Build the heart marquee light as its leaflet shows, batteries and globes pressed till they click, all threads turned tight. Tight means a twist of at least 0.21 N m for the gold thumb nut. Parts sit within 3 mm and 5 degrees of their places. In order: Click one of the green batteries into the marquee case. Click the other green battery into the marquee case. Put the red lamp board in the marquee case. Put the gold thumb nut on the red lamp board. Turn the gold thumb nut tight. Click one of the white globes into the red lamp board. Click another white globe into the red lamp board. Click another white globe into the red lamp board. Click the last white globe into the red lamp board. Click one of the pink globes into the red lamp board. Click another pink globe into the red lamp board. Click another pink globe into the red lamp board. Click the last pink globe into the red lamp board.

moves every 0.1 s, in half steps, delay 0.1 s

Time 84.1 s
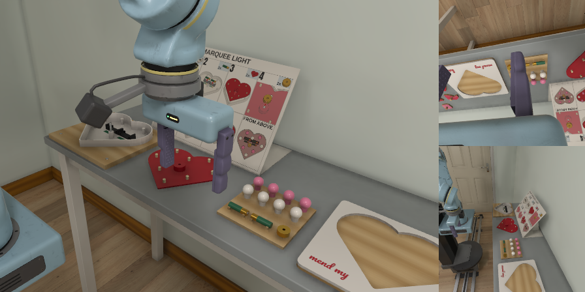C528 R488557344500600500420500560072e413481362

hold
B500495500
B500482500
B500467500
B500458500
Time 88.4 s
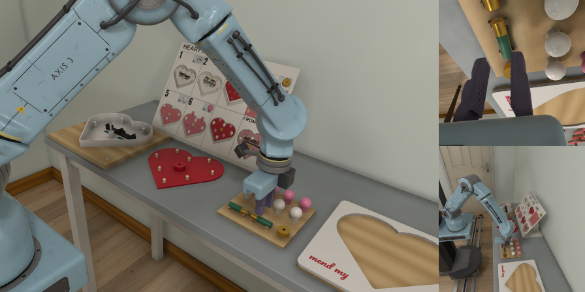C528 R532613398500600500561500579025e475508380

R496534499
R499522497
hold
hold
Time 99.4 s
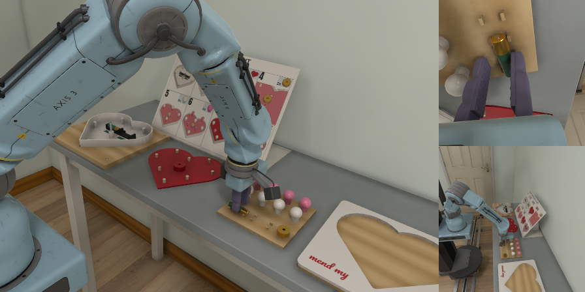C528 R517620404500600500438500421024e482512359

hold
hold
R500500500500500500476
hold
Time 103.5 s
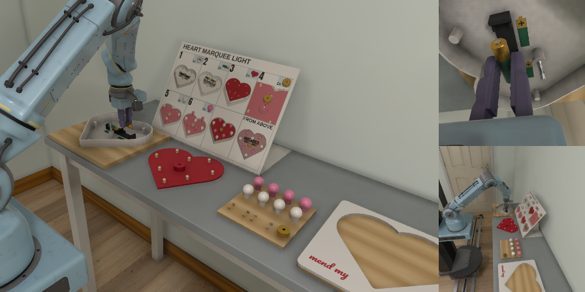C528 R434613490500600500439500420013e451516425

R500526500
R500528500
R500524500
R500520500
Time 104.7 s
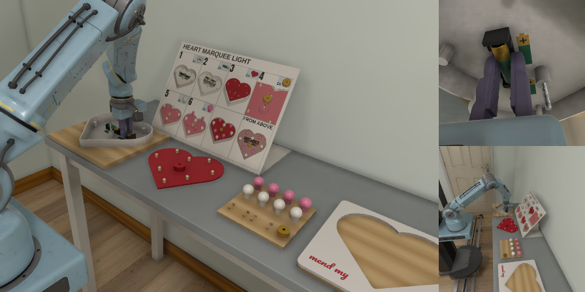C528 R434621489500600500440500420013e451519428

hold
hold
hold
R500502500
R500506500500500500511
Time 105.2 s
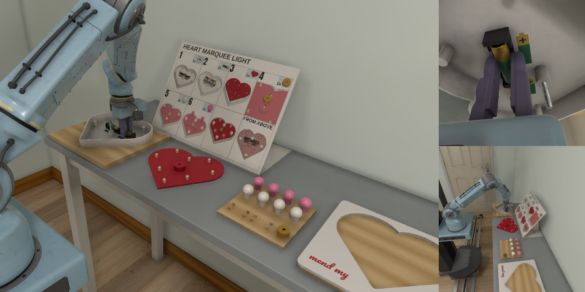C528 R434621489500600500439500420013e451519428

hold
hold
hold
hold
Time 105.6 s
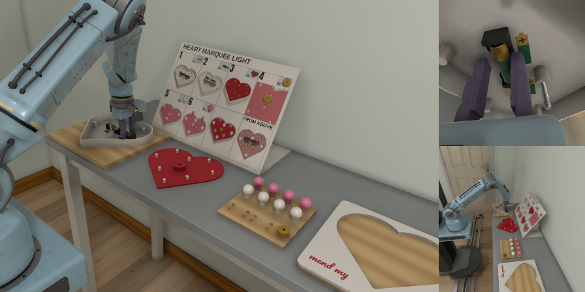C528 R434621489500600500439500420024e451520429

hold
R499478497
R502456494
R516438482500498500503
R532436468500496500506
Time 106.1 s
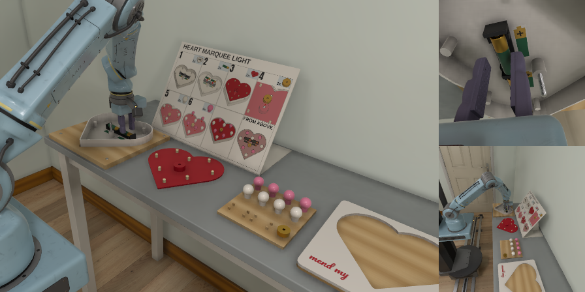C528 R434616489500600500439500420024e451517426

R553454448500492500500e528464436
R568478432500490500503
R577494425499490502500
R575498424499490502504
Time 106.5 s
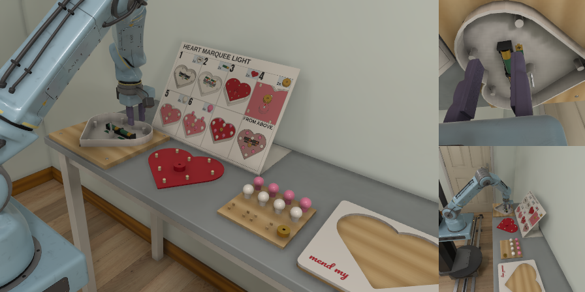C528 R447606476500600500445500417033e457507409

R575500424500490500500
R576500422500490500503
R574500426498490499500
R574504426498490499503
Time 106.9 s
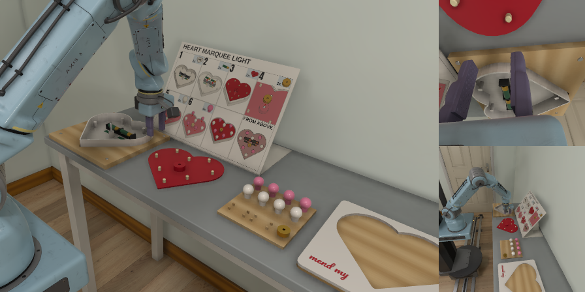C528 R461606462500600501450500413040e462504398

R568508430500490500500e532500442
R561516438500492500500
R540524460500494500500
R518526481
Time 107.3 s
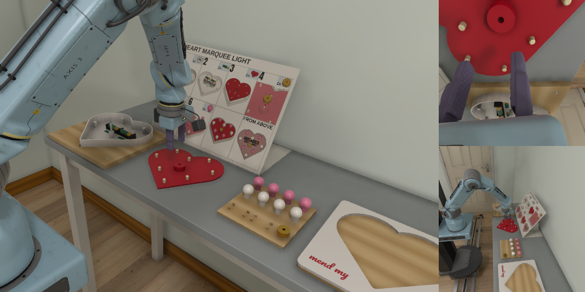C528 R478609446500600500457500410043e470504385

R506516496
R503506499
R500500500
R500500500
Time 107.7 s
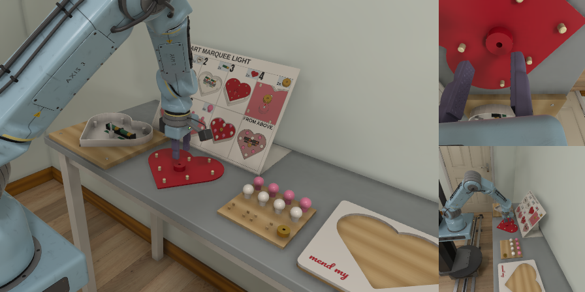C528 R479612444500600500458500409043e471505385

R500502500
R498514499
R498528499
R497536501
R497536501
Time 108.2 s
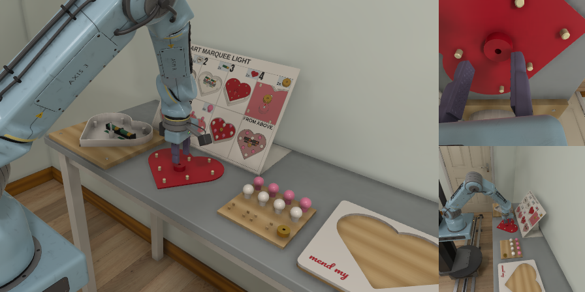C528 R479617444500600500458500409043e472508388

R499532502
R502522501500502500500
R500512500
R499504502
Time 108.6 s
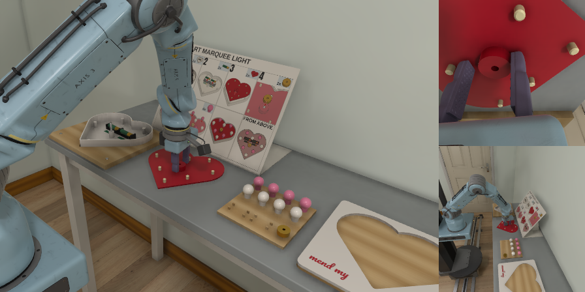C528 R479622445500600500457500410043e474511391

hold
R500500500500500500460
R500500500500500500460
R500500500500500500460
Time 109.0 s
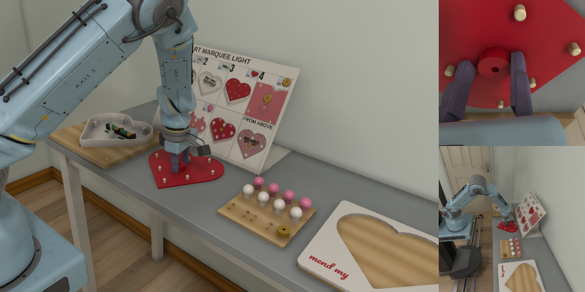C528 R479622445500600500457500410038e474511391

R500500500500500500467
hold
hold
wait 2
R500478500
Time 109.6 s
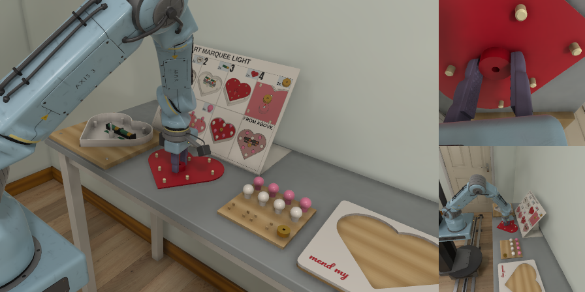C528 R479622445500600500457500410031e474511391

R499452502
R491432507
R478426517500502500500
R454444534500506500500
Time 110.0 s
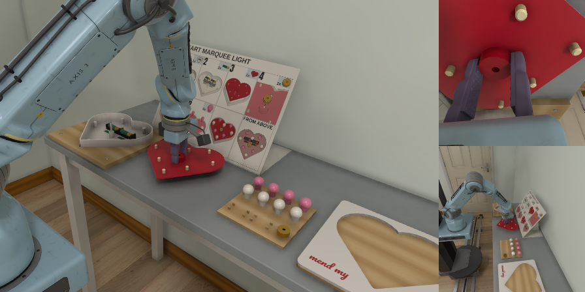C528 R478613445500600500457500410031e470506387

R431470550500508500500
R418488560500508500500e473498547
R418496560500508500500
R421500559500508500500
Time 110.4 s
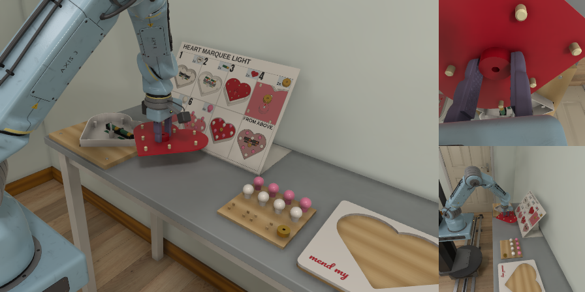C528 R464605455500600500452500412031e463502393

R418502560500508500500
R418500560500508500500
R418500560500508500500
R418500560502510501500
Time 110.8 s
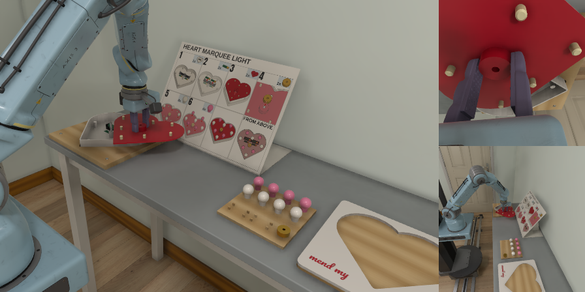C528 R446605468500600500447500415031e456503405

R420500556502510501500
R425502554500508500500
R433502549501506498500
R454506534501504498500e480518533
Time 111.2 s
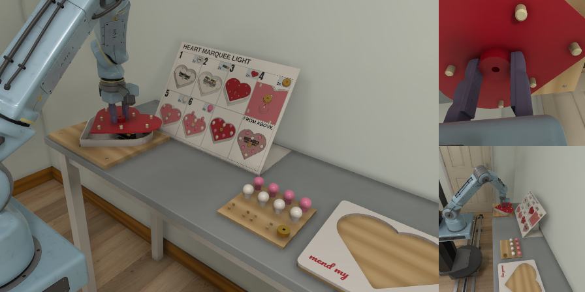C528 R428605480500600500441500419031e447507418

R473508519e494516521
R490506509e498508510
Re499500504
hold
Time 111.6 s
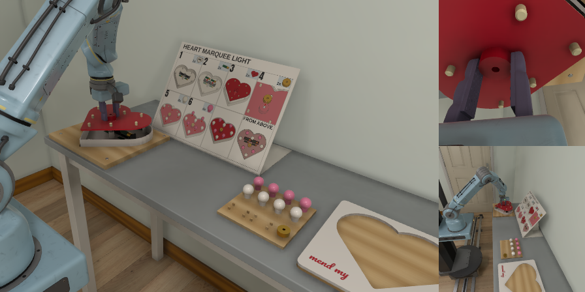C528 R422607485500600500440500420031e444509423

R500500500
R498502499500502500500
R498508499
R498514499
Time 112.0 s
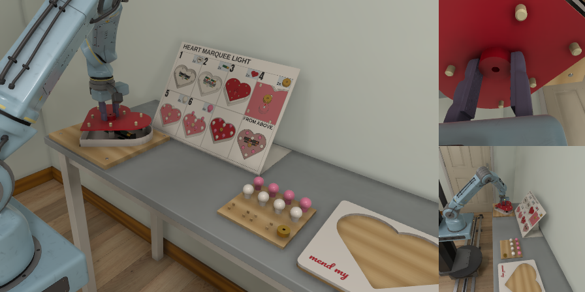C528 R421607485500600500439500421031e444509423

R500518500
R500518500
R500520500
R501524498
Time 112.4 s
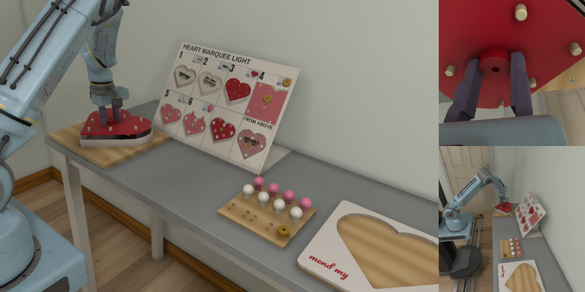C528 R421611485500600500439500421031e444511425

R501524498
R500520500
R498512499
hold
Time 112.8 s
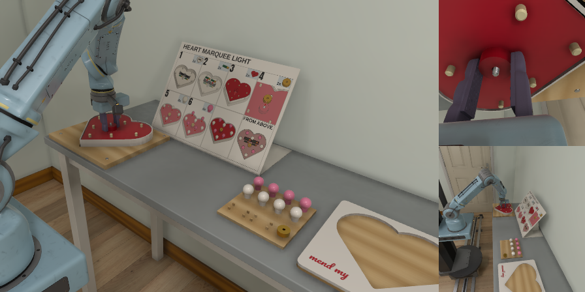C528 R421616485500600500439500421031e445514427

hold
hold
hold
R500502500500500500512
hold
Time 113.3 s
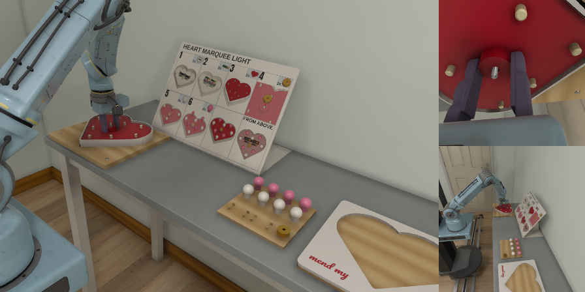C528 R421616485500600500439500421031e445514427

hold
hold
hold
hold
R500476500
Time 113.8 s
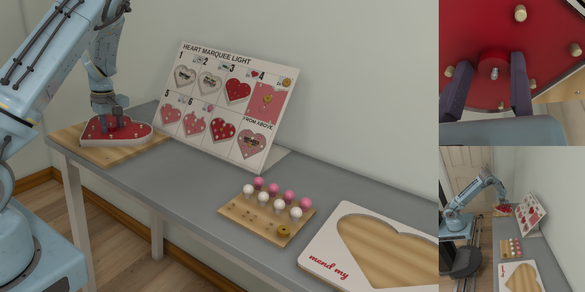C528 R421616485500600500439500421044e445514427

R502454494
R525446475
R553456454
R571472440
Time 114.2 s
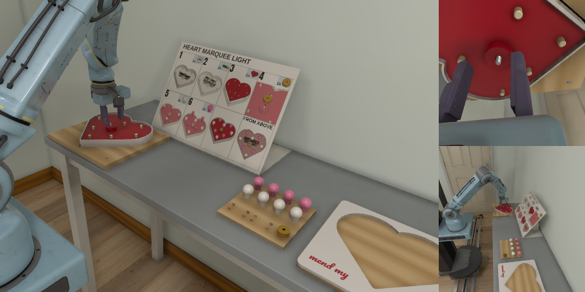C528 R425608482501600500439500421044e445509422

R579488430
R584498428499500502500
R582500427499500502497e539484434
R582500429e535488434
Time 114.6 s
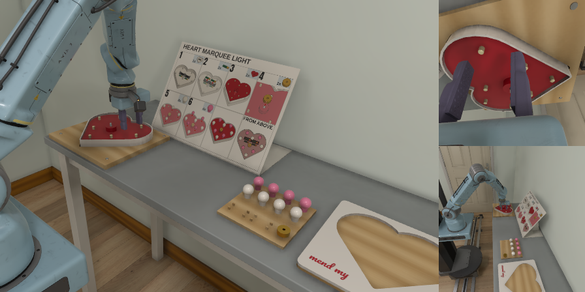C528 R443605466500600500439500421044e452502407

R582500429e529488436
R582500427
R582500429
R584500428
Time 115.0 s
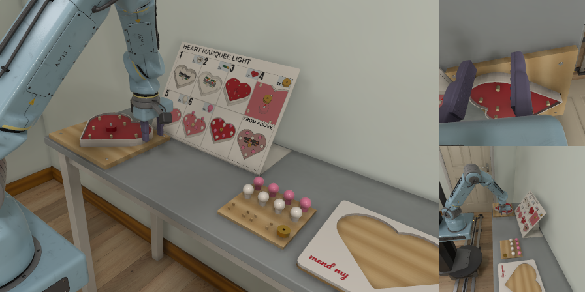C528 R461605451500600500439500421041e459499393

R582500429
R582500429
R582500427
R584500428
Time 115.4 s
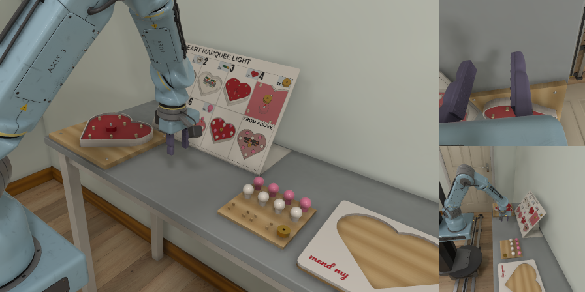C528 R479605435500600500439500421041e464498380

R584500428e526510439
R585500426
R582502427500500500497
R582500429500500500497
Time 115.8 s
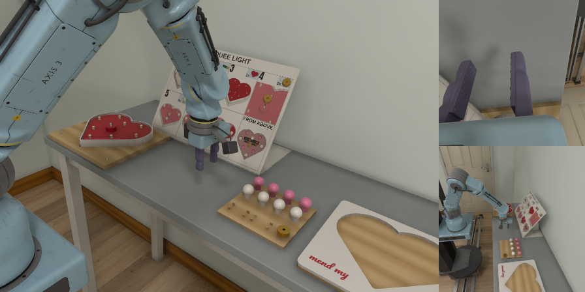C528 R498605419500600500439500421041e469500367

R582500427
R582500427
R582502429
R584502428
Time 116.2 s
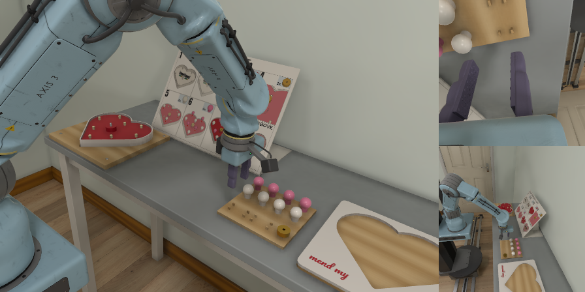C528 R518605402499600500439500421038e475505354

R582502427
R576508433e526532461
R566514442e528536466
R545522462
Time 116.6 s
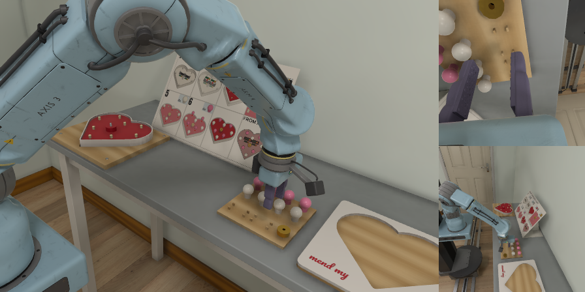C528 R533606389499600500439500421038e479510348

R523524481
R509516493
hold
R499500502
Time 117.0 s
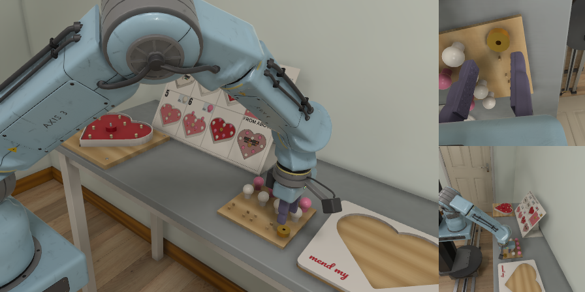C528 R538610385499600500439500421038e483515345

hold
hold
hold
R500514500
R500530500
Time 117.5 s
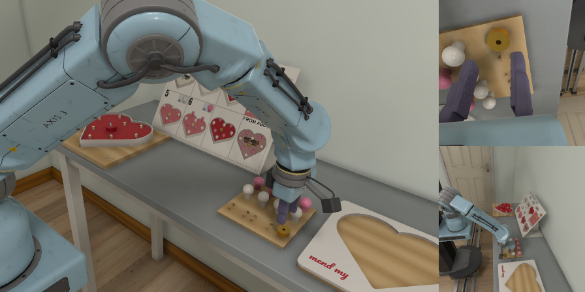C528 R538611385500600500439500421038e484516345

R501540503500502500500
R501540503
R501534503
R501524503
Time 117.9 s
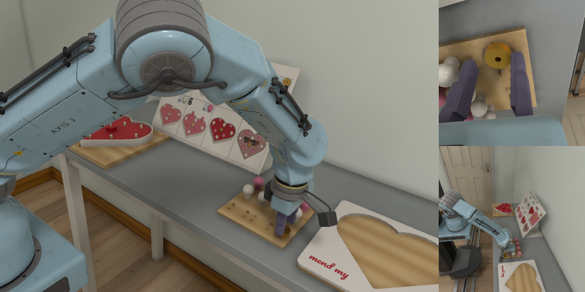C528 R539619385500600500438500421038e486519346

R499512502
R500504500
hold
R500500500500500500463
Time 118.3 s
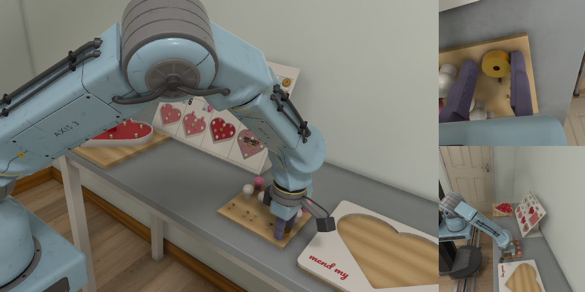C528 R539621386500600500438500421038e488521346

R500500500
hold
hold
hold
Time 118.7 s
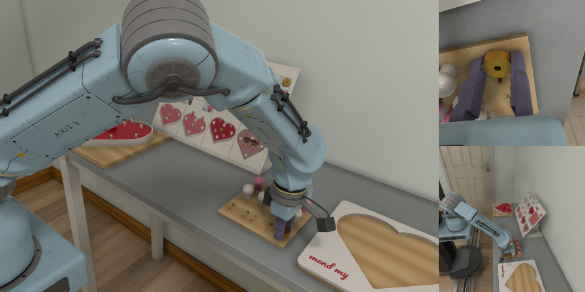C528 R539621386500600500438500421027e488521346

hold
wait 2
R500476500
R497450503500498500500
R480434518501490498500
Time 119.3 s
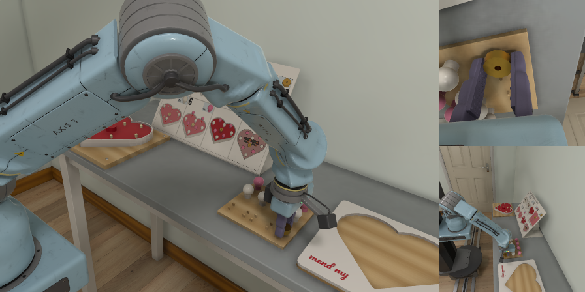C528 R539617386500600500438500421027e487520346

R459432538500482500500
R439452558500474500500
R428478568500468500500e476472523
R422494572499466502500e483480526
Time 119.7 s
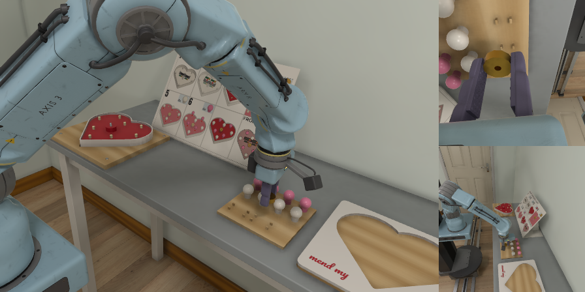C528 R528606395501600500452500412027e479510349

R419498574499464502500e488482532
R419500575500464500500
R419500575502464501500
R421500574502464501500
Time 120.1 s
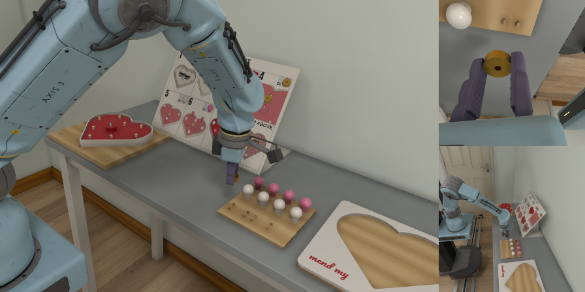C528 R510605411500600500477500403027e476506355

R422500572500466500500
R419500574500464500500
R419498575500464500500
R421498574500466500500
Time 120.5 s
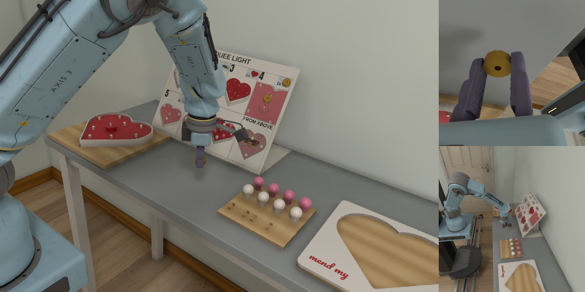C528 R490605429501600500508500400027e473503368

R419500575499464502500e497506551
R419500574501464503500e499510551
R419500574502464501500e496510559
R421500574500464500500e493510562
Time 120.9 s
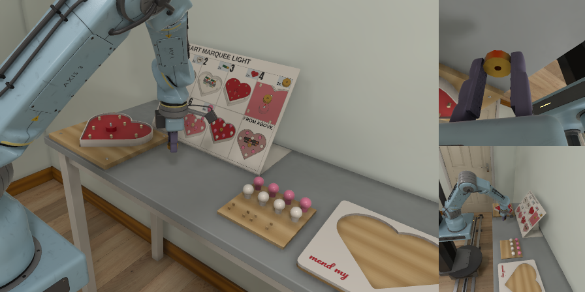C528 R475605443500600500531500405027e472504377

R421500574500464500500e491514565
R419500575500466500500
R419500574500466500500
R422500572500464500500
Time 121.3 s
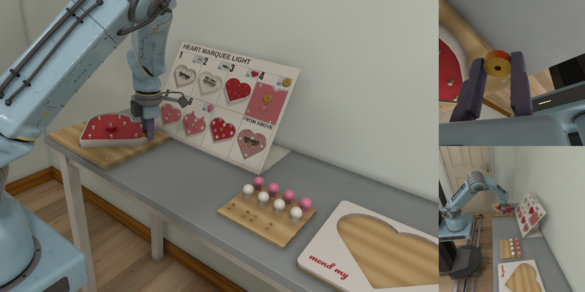C528 R455605461500600500558499419027e468508396

R419500574502464501500
R419500574502464501500
R420500572500464500500
R429502566500468500500e474530565
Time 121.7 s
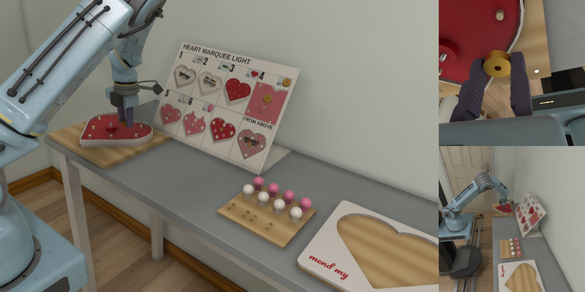C528 R439605475500600500576500435027e464512408

R437502557500472500500e478530556
R457504539500482500500
R475506525502490501500
R489506511
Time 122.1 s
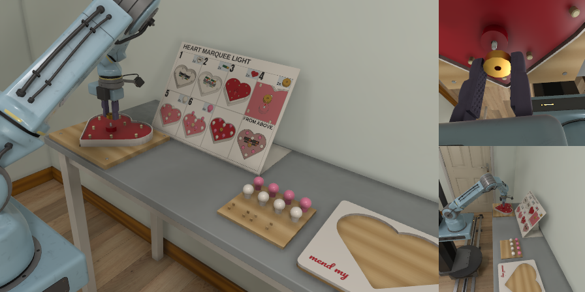C528 R427606486500600500587500450027e459518421

R497502503500498500500
hold
hold
R503514499
